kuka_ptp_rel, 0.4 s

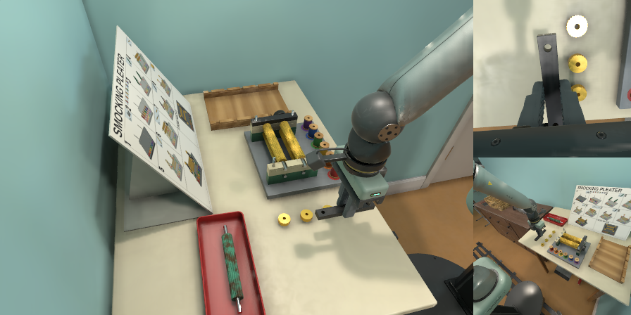R joints 16 22 8 119 -5 40 -5, 467 -67 73, 0 0 -100, 0 -100 0, 17. Torso joints 459. Camera 761 275 612, -15 -69 -71, -98 22 -1

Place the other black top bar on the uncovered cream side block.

PTP_REL {A1 5.85, A2 1.32, A3 -1.19, A4 -12.76, A5 1.15, A6 11.34, A7 -8.41}
GRIP(0.0)
